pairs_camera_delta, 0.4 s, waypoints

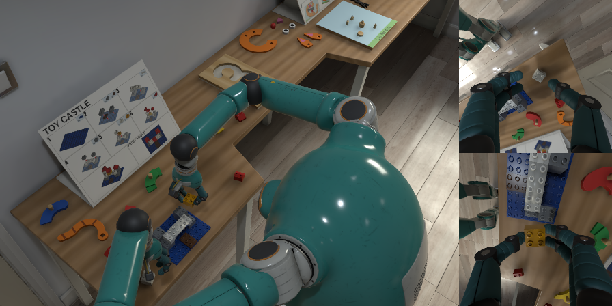R -120 137 1311, -1 65 76, -90 -33 27, 26, tips 0 -23 145, 12 21 146, -12 21 146. L -208 304 1127, 0 63 77, -95 23 -19, 41, tips 0 30 145, 12 -28 146, -12 -28 146. Base. Camera 1195, 1 -64 -77

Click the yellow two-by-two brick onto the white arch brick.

R: position x=-34 y=+58 z=-33 rotation rx=+0.0 ry=+7.1 rz=+9.6 grip=-15 thumb thumb_x=+0 thumb_y=+17 thumb_z=-6 index index_x=+0 index_y=-14 index_z=-5 middle middle_x=+0 middle_y=-14 middle_z=-5 | L: position x=+0 y=+0 z=+0 rotation rx=+0.1 ry=+0.0 rz=+0.0 grip=-1 thumb thumb_x=+0 thumb_y=+0 thumb_z=+0 index index_x=+0 index_y=+0 index_z=+0 middle middle_x=+0 middle_y=+0 middle_z=+0 | base forward=+0 left=+0 turn_left=+0.0
